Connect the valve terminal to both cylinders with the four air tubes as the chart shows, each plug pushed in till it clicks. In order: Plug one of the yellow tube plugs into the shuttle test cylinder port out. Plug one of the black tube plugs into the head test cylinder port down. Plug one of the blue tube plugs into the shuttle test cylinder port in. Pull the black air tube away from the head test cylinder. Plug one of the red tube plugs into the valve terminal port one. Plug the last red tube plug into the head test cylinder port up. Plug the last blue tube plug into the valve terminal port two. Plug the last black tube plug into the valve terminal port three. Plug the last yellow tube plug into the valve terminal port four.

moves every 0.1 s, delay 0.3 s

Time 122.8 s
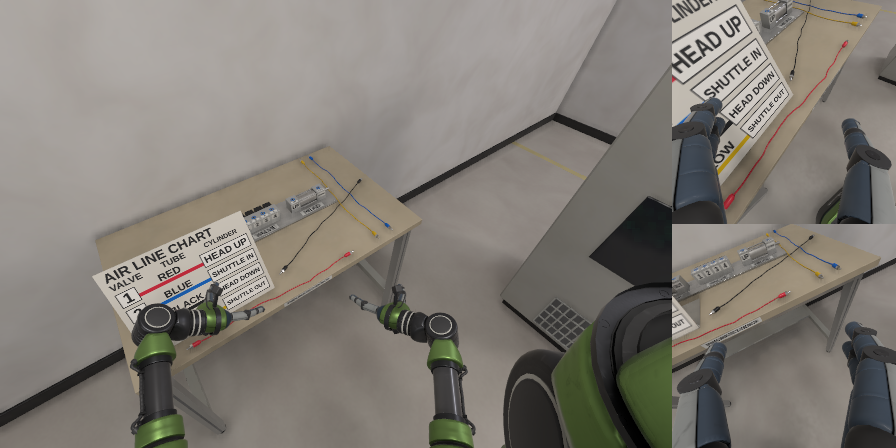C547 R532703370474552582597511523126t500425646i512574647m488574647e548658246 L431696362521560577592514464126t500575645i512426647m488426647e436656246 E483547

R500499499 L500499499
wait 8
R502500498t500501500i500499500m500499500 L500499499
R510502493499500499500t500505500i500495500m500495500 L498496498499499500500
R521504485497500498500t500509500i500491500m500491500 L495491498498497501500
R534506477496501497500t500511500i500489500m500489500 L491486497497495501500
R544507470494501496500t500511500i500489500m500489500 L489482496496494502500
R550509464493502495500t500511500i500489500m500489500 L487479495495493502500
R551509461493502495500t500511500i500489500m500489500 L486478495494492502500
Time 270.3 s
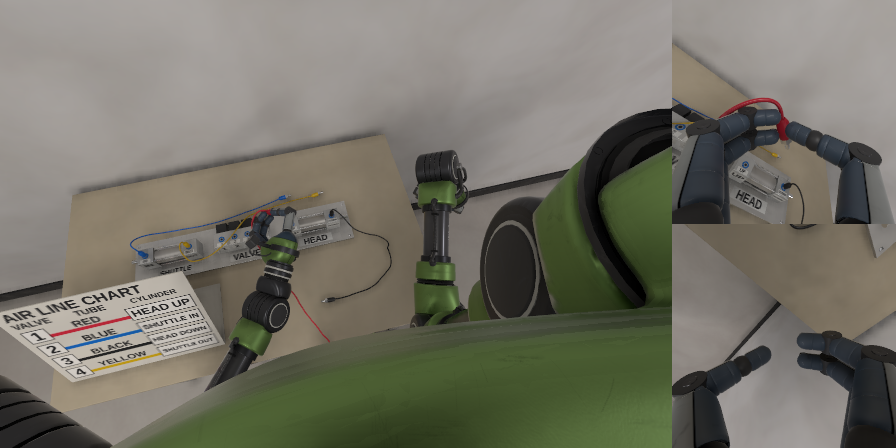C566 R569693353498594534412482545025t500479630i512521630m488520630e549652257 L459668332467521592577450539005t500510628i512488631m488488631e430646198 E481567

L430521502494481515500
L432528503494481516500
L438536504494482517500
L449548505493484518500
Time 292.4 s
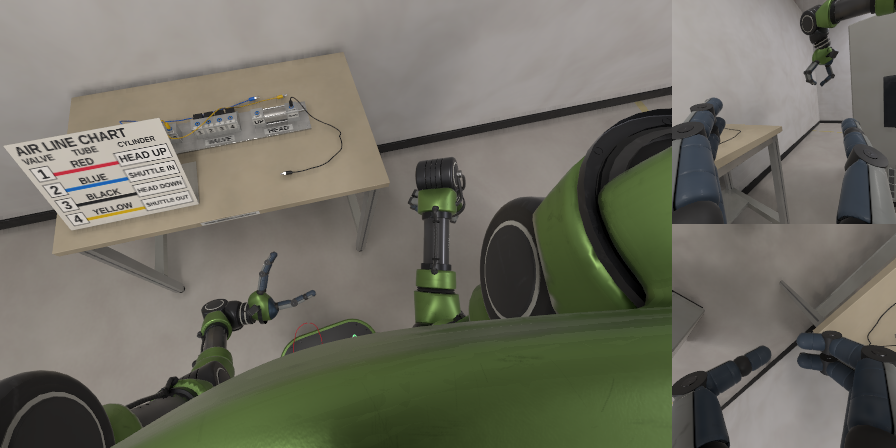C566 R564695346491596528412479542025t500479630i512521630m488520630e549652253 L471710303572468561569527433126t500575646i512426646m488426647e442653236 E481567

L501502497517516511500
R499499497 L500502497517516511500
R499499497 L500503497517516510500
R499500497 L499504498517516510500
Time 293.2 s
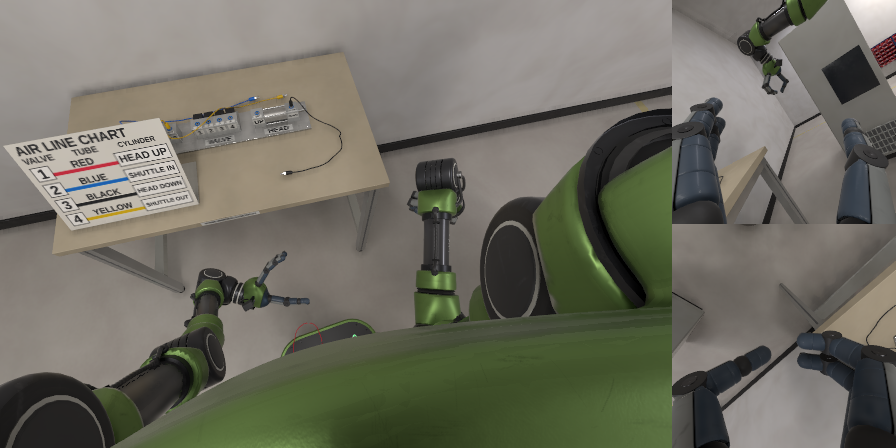C566 R563695345490596526412479542025t500479630i512521630m488520630e549652253 L471711301593471524537563432126t500575646i512426646m488426647e436650249 E481567

R499500497 L499506498517517509500
R499500497 L498507499517517509500
R499500497500499500500 L498508499517517509500
L497508499517517508500
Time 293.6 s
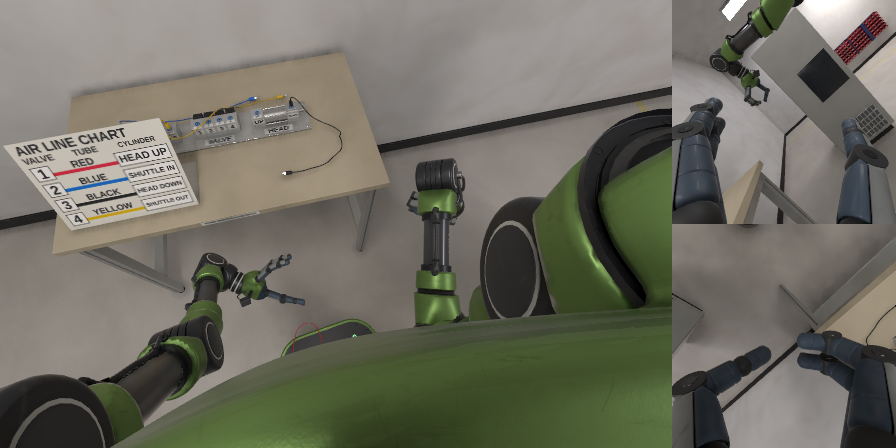C566 R563696345489596526412479542025t500479630i512521630m488520630e549652252 L471713300598478502519578440126t500575646i512426646m488426647e435649254 E481567

R499500497 L497508500517517508500
L497509500517517508500
R499500497499500501500 L497509500517517508500
L497510500517517508500
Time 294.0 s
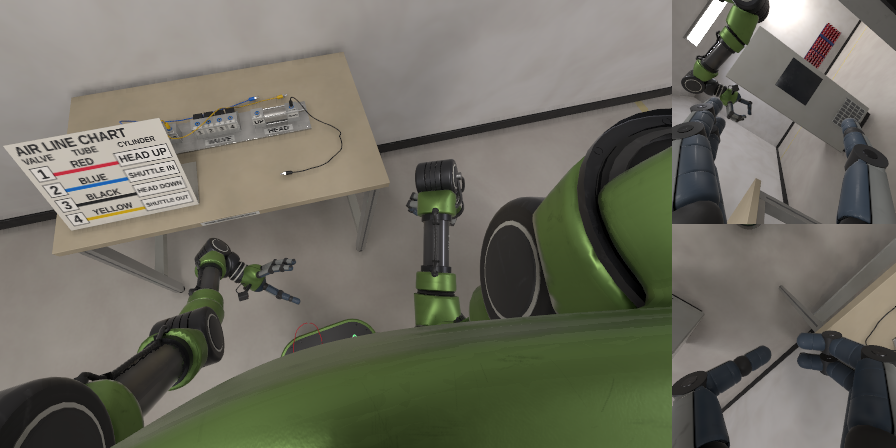C566 R563696344489596525411479541025t500479630i512521630m488520630e549652252 L470716299597489481501588453126t500575646i512426646m488426647e435648258 E481567

R499500497 L497510500517517508500
L497510500517518508500
R499499497500499501500 L497510500517518508500
L497510500516517507500
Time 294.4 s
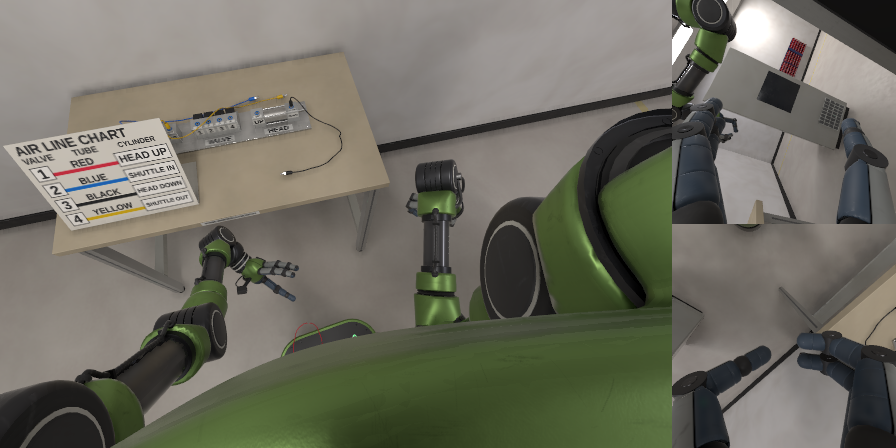C566 R562696344488596525412478541025t500479630i512521630m488520630e549652252 L469720299593502462486595471126t500575646i512426646m488426647e437647260 E481567

L498508500511512505500
R500500498500500500500
hold
hold
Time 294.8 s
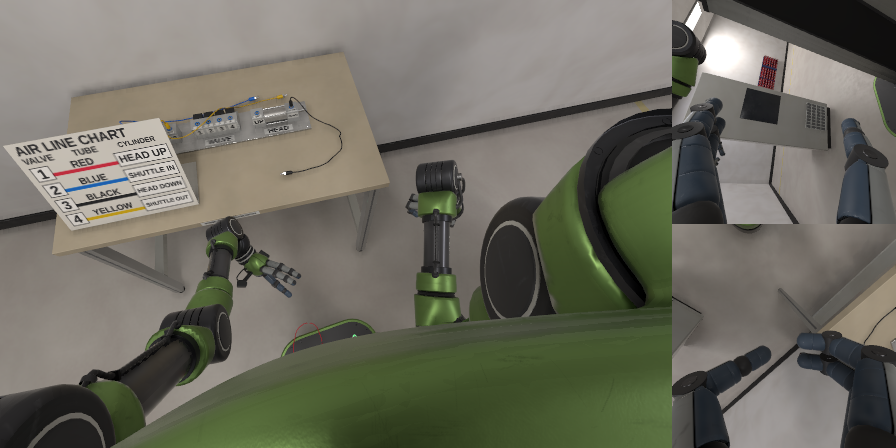C566 R562696343487596524411478541025t500479630i512521630m488520630e549652251 L468723299583518447475597493126t500575646i512426646m488426647e439648260 E481567

hold
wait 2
L500499498
R499499498
hold
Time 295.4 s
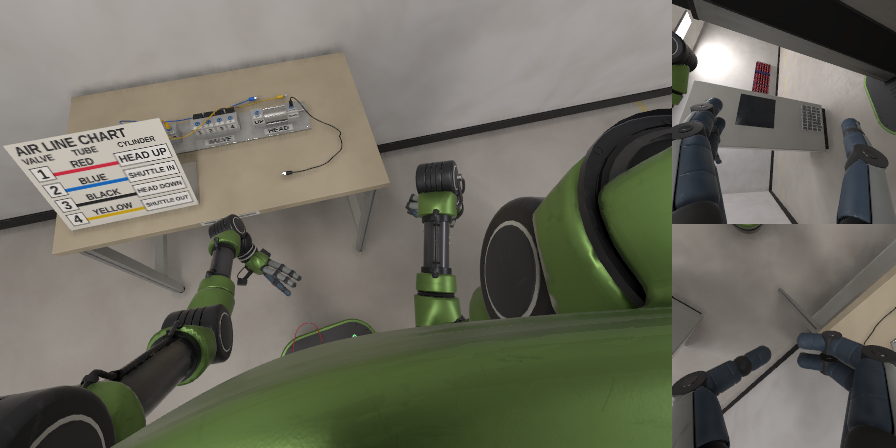C566 R562696343487596524411478541025t500479630i512521630m488520630e549652251 L468724299581521445473596497126t500575646i512426646m488426647e440648260 E481567

L500500498
hold
hold
R501499497 L500503498506506502500
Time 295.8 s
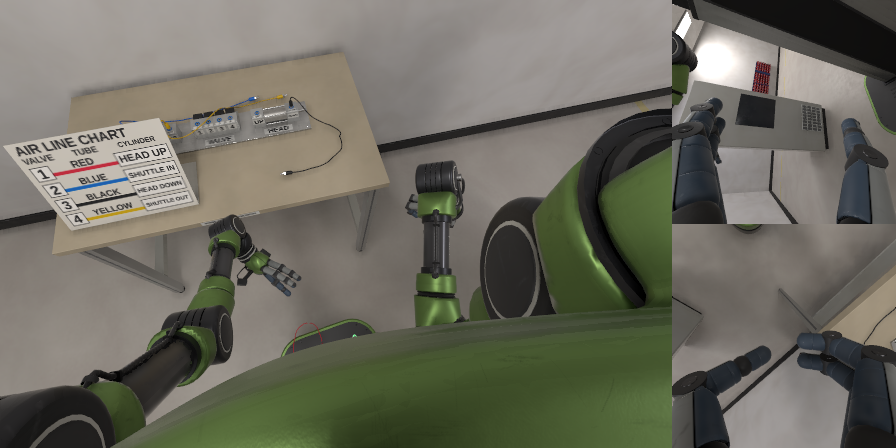C566 R562696343487596524411478541025t500479630i512521630m488520630e549652251 L468724299581521445473596497126t500575646i512426646m488426647e440648259 E481567

R501499495 L499506497511511505500
R501499494 L498509497516516507500
R500499495500500501500 L497510498517517507500
L497511500517518507500
R499500498 L497512501516518507500
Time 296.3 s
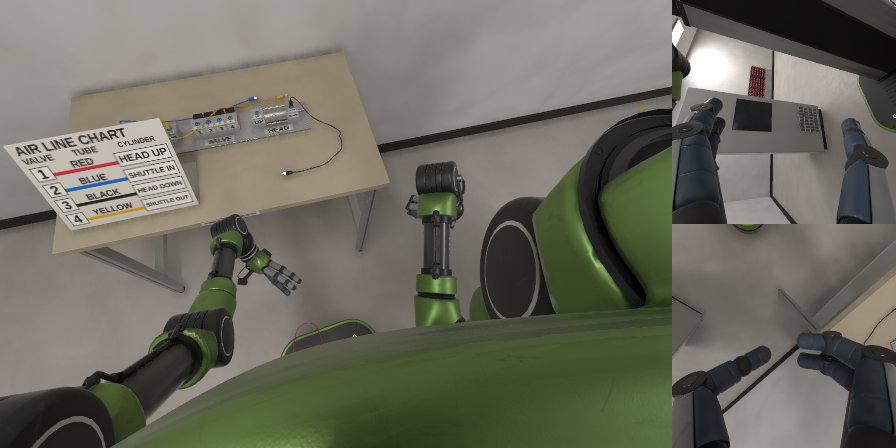C566 R562696342487596524411478541025t500479630i512521630m488520630e549652250 L468726298576526441471595505126t500575646i512426646m488426647e441648258 E481567

R499500498 L496512502516518508500
R499500498499499500500 L496512501516518508500
R499500497 L496512500516518507500
L497512500516518507500
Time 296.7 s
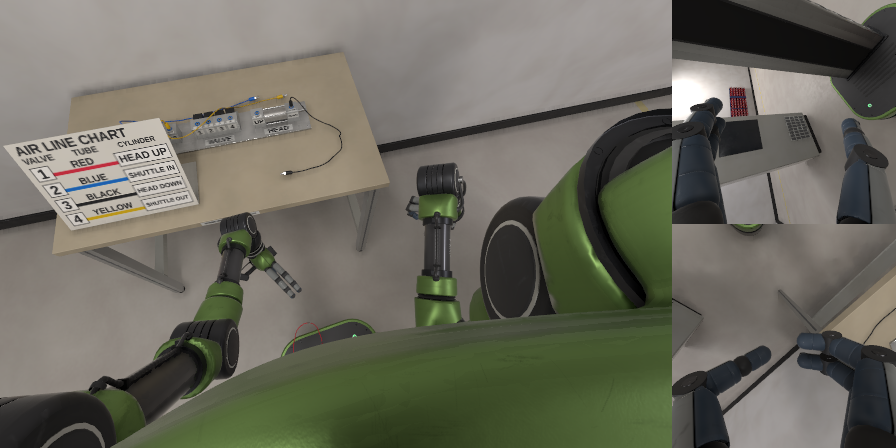C566 R562696341486596524412477541025t500479630i512521630m488520630e548651250 L466730299559545433466589530126t500575646i512426646m488426647e443650254 E481567

R499500497500500501500 L497512500516518507500
R499500497 L497512500516518507500
R499500497500500501500 L497511500515517507500
L497510499514515506500
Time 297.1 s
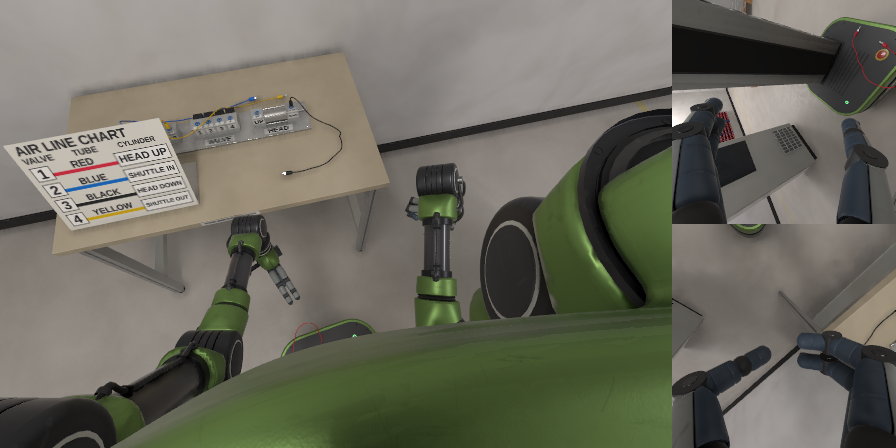C566 R561696341486596523411478540025t500479630i512521630m488520630e548651250 L464734299544559432467581549126t500575646i512426646m488426647e445651250 E481567

R499499498 L497507500511512505500
R499499498 L498506499509510504500
hold
hold
